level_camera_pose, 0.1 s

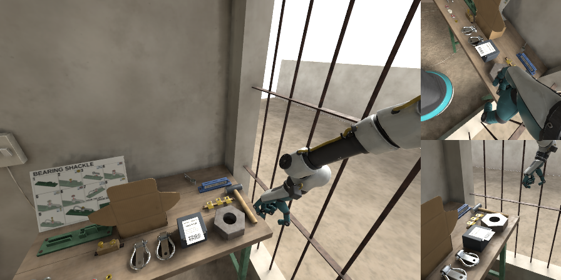R 203 512 376, 3 95 -30, -77 21 60, 26, tips 16 18 106, 16 75 108, 6 43 74, -10 41 66, -21 39 59. Base. Camera 789, 0 47 88, 100 0 0
R551628344503595470423521560026t500500500i500500500m500500500r500500500l500500500 B500500500

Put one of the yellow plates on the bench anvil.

R551628344503595470421521558026i499500500r500500501l500500501
